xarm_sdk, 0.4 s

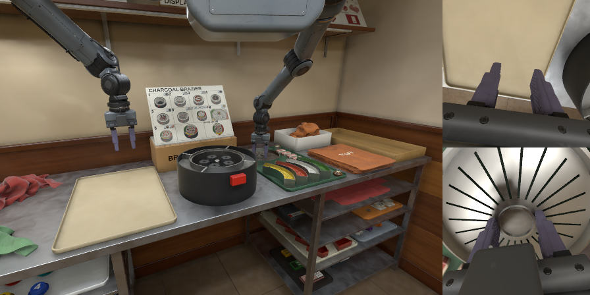R 505 -202 24, 0 0 -100, 49 87 0, 54. L 150 401 218, 0 0 -100, 31 -95 0, 44. Base. Camera -655 164 448, 95 -12 -30, -13 -99 -1
right.set_servo_cartesian([505.2, -202.3, 23.5, -180.0, -0.1, 150.5])
right.set_gripper_position(486)
left.set_servo_cartesian([149.7, 400.7, 217.8, 180.0, 0.2, 18.1])
left.set_gripper_position(394)
base.move(0.0, 0.0, 0.0)

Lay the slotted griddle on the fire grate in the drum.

right.set_servo_cartesian([480.0, -197.6, 121.0, -180.3, 0.0, 150.8])
right.set_gripper_position(396)
left.set_servo_cartesian([149.8, 400.0, 217.6, 180.0, 0.2, 18.1])
